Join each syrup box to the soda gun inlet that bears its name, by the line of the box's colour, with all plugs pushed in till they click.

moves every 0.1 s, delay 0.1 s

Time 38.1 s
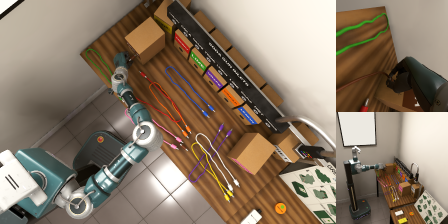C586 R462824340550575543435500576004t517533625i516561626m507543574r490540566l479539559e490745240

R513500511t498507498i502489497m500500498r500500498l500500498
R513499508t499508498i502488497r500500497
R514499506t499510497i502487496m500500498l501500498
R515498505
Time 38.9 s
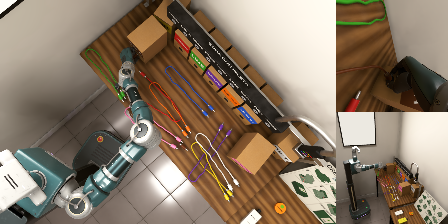C586 R469824345550575543435500576004t516532624i516559626m507543570r490541562l479540556e488744241

R506499501t501518494i502483493r500500499l500500499
Rt501519493i503482493m500500499
Rt501520493i503481492r500501499
R505498500t502521492i503480492
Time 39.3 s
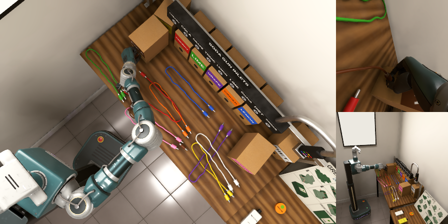C586 R470824345550575543435500576004t516532624i516559625m507543568r490541561l479540555e489745241

R504498500t502522492i503479491m500501499r500500499l500500499
Rt502523492i504478491
Rt503524491i505477490m500500499
Rt503526490i505476490r499501499
Rt502520493i503481493
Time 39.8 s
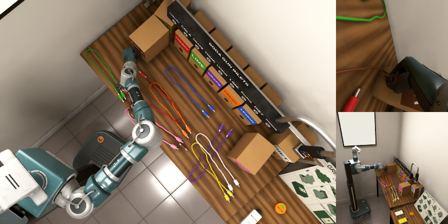C586 R470824345550575543435500576004t516532624i516559625m507544567r490541560l479540554e489745241

R500498500t500507498i501494498r500500499
R498499499t500499500i500501500r501499501
Rt500499500i500501500
R498497499t500499500i500502500
R496490498t501498500i500502500
